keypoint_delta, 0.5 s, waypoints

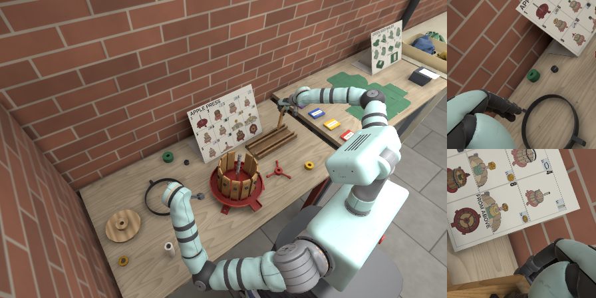R 354 904 1050, 18 95 24, -80 0 60, 7, tips 12 29 104, 18 47 106, 4 49 105. L -151 849 468, 0 100 0, 44 0 -90, 81, tips 13 10 103, 18 -89 104, 3 -90 105. Base. Camera 1092, 2 76 65, 100 -3 0

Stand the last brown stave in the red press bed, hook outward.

R425490394449500530451500494t501513496i499491497m500497499 L499500500500500499501500500 B500500500
